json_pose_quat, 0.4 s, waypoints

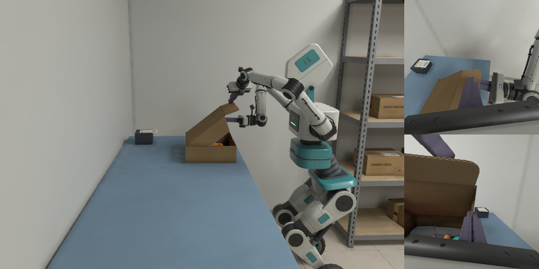R 563 -146 180, 100 -4 1, -4 -100 -7, 3. L 504 -90 303, 26 -71 -66, -94 -34 -1, 0. Base. Camera 712 2005 611, -2 -97 -24, -100 2 0
{"right": {"position": [0.563, -0.146, 0.180], "rotation": [0.009, -0.701, 0.038, -0.712], "gripper": 0.003}, "left": {"position": [0.504, -0.090, 0.303], "rotation": [0.234, 0.745, -0.523, 0.340], "gripper": 0.000}, "base": [0.000, 0.000, 0.000]}

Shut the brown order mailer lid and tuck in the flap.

{"right": {"position": [0.565, -0.146, 0.183], "rotation": [0.008, -0.705, 0.040, -0.708], "gripper": 0.004}, "left": {"position": [0.500, -0.091, 0.297], "rotation": [0.235, 0.746, -0.526, 0.333], "gripper": 0.004}}
